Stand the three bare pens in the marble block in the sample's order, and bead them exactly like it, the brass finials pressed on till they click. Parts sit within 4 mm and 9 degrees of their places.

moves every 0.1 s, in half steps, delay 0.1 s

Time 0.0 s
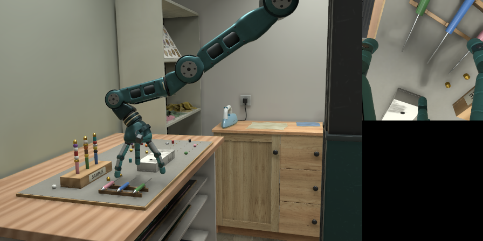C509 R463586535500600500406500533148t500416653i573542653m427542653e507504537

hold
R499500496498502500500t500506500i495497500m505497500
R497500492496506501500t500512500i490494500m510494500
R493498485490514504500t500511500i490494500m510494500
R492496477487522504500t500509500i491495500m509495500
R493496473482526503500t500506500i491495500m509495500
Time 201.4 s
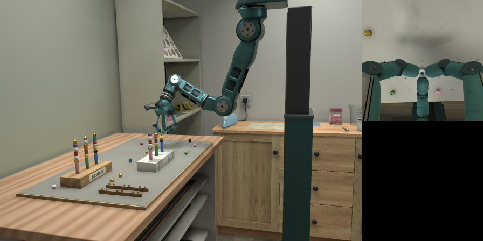C509 R479578654500600501576499565011t500485636i512507636m488507635e548548643

R498452407
R498454405
R498456407
R498458407t500505497i495496496m505496497
R498460405
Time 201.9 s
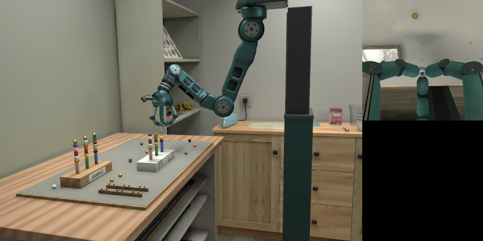C509 R478566629500600501576500565011t500485636i512507636m488507635e545547635

R498464407
R499470413
R499480433
R500492455i495496497m505496497
R501498480i495496497m505496497
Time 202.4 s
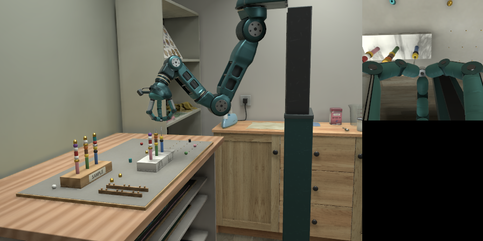C509 R478557605500600501576500565011t500486636i512507636m488507636e539544625

Ri495496496m505496496
Ri495495496m505496496
Ri495495496m505496496
R500500500i495495496m505496496
Ri495495496m505496496
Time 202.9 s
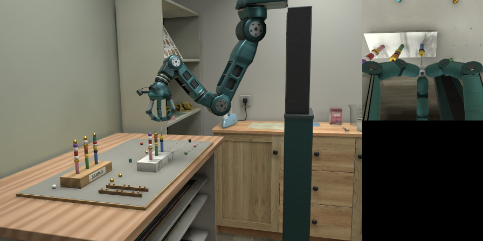C509 R478557603500600500576500565011t500486636i512507636m488507636e539544624

R500504500i495495496m505495496
R498514500i495495496m505495496
R498522500i495495496m505495496
R498524500i495495496m505495496
R498522500i495495496m505495496
R500516500i495495496m505495496
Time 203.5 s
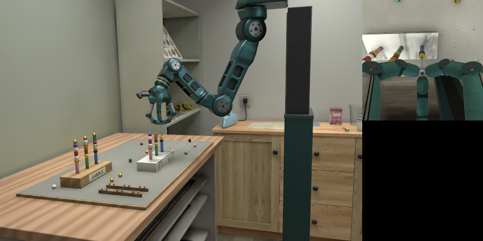C509 R478561603500600500576500565011t500486636i512507636m488507636e541545625

R500510500i495495496m505495496
Ri495495496m504495496
Ri495495496m504495496
Ri495495496m504495496
Ri495495496m504495496
R500504500i495495496m504495496
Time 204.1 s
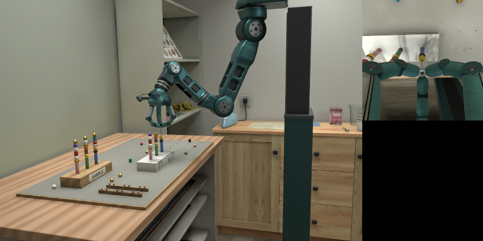C509 R477563603500600500576500565011t500486636i512507636m488507636e542546625

R500516500i495495496m504495496
R500530500i495495496m504495496
R500540500i495495496m504495496
R500540500i496495496m504495496
R500528500i496495496m504495496
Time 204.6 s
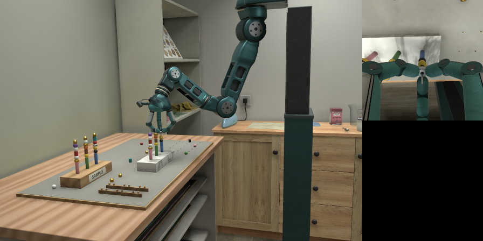C509 R477570603500600500576500565011t500486636i512507636m488507636e545547626

R500516500t500502498i498497498m502497498
Rt500500501i500500501m500500501
Rt500499500i501500500m499500500
R500504500500500500500t500498500i502501500m498501500
Rt500497500i502501500m498501500
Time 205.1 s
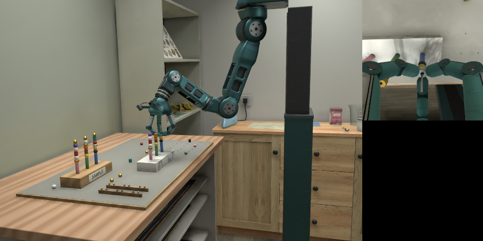C509 R477573603500600500576500565013t500485636i513507636m488507636e547548626

Rt500497500i503502500m497502500
Rt500495500i505503500m495503500
hold
Rt500498501m497502501
hold
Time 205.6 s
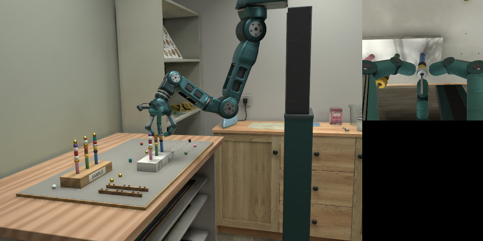C509 R477573603500600500576500565025t500479636i518510636m482510636e547548626

R500500500
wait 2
R500484500
R500468500
R500448500
R501440504
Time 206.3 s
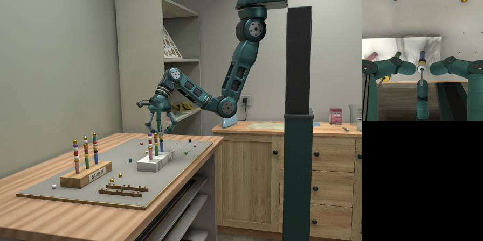C509 R477569603499600500576500565026t500479637i519511636m482511637e546547626

R493450517
R486476535
R476500559
R465514581
R461524592
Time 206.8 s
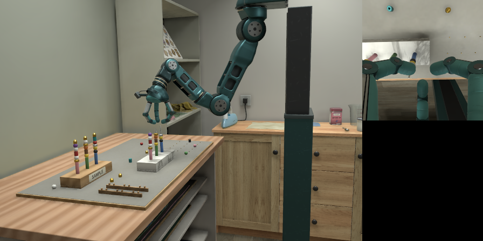C509 R474561612500600500576500565026t500479637i519511636m482511637e539545628

R461530594
R461534594
R461536592
R463538592
R463538592
